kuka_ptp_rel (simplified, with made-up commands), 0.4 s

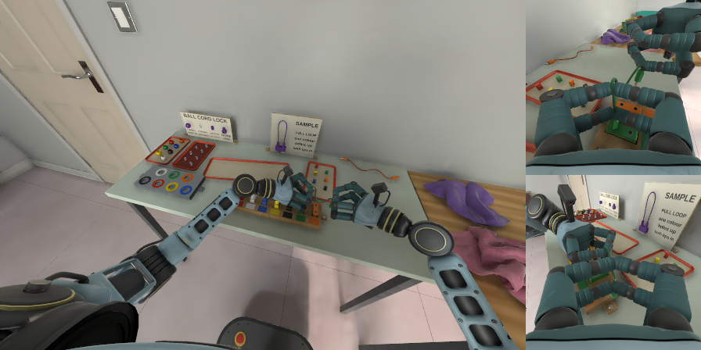R joints 0 37 -8 123 81 -45 50, 486 -103 112, 54 80 -24, 83 -56 0, 0, tips 19 -3 109, 19 6 111, -19 5 110, -19 -6 110. L joints 22 18 -32 99 79 -49 40, 507 -58 79, 29 -92 -24, -95 -30 0, 0, tips 19 5 109, 19 -7 109, -19 -6 108, -19 6 109. Torso joints 589. Base. Camera 129 18 513, 69 16 -71, 22 -97 0

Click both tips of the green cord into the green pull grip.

R: PTP_REL {A1 0.09, A2 -0.01, A3 -0.02, A4 -0.13, A5 0.06, A6 -0.04, A7 -0.05}
L: PTP_REL {A1 -0.51, A2 -0.27, A3 -0.12, A4 -0.90, A5 0.49, A6 0.39, A7 -1.48}
L: GRIP(0.2)
L: SET_thumb({thumb_x 0.0, thumb_y -4.3, thumb_z -5.3})
L: SET_index({index_x 0.0, index_y 6.2, index_z -8.3})
L: SET_middle({middle_x 0.0, middle_y 6.2, middle_z -8.1})
L: SET_ring({ring_x 0.0, ring_y -6.3, ring_z -8.1})
